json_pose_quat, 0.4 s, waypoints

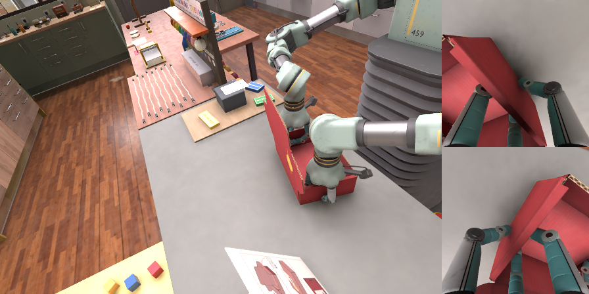R 502 -92 35, 0 -1 -100, 30 95 -1, 6, tips 0 -15 143, 7 6 141, -5 6 140. L 560 120 20, 0 0 -100, 30 95 0, 3, tips 0 14 145, 5 -5 143, -4 -5 143. Base. Camera 864 428 650, -14 -72 -68, -89 39 -23
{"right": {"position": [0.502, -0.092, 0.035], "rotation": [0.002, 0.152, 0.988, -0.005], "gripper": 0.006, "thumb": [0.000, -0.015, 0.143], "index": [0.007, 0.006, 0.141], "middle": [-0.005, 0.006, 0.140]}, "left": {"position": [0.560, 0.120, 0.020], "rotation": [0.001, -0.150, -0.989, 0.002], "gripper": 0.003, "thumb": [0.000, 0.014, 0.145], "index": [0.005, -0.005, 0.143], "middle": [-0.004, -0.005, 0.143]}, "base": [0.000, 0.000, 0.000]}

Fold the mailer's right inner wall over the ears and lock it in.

{"right": {"position": [0.501, -0.094, 0.030], "rotation": [0.000, 0.150, 0.989, -0.001], "thumb": [0.000, 0.005, 0.133], "index": [-0.013, -0.007, 0.126], "middle": [0.012, -0.007, 0.127]}, "left": {"position": [0.561, 0.120, 0.019], "rotation": [0.001, -0.151, -0.989, 0.002], "gripper": 0.027, "thumb": [0.000, -0.012, 0.128], "index": [-0.019, 0.011, 0.120], "middle": [0.022, 0.012, 0.119]}}
